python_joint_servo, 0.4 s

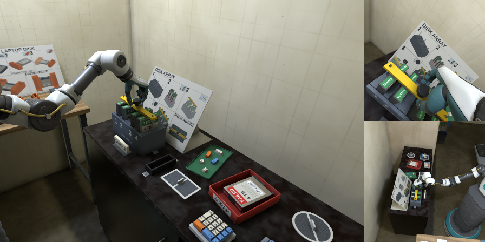R joints 49 18 67 4 -80 13, 642 -413 197, -1 0 -100, 93 -37 0, 41, tips 15 19 124, 24 75 125, 6 75 126, -10 40 66, -21 39 60. Torso joints 380. Base. Camera -210 -887 638, 84 26 -48, 32 -95 6
arm.servo_j([0.857, 0.306, 1.177, 0.069, -1.403, 0.222])
arm.gripper.move(0.041)
arm.move_thumb(0.015, 0.019, 0.124)
arm.move_index(0.024, 0.075, 0.125)
arm.move_middle(0.006, 0.075, 0.126)
arm.move_ring(-0.010, 0.040, 0.066)
arm.move_little(-0.021, 0.039, 0.060)
torso.move(0.380)
base.move(0.000, 0.000, 0.000)

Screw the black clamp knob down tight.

arm.servo_j([1.007, 0.443, 0.945, 0.657, -1.452, -0.642])
arm.gripper.move(0.040)
arm.move_thumb(0.015, 0.021, 0.124)
arm.move_index(0.024, 0.072, 0.125)
arm.move_middle(0.006, 0.072, 0.126)
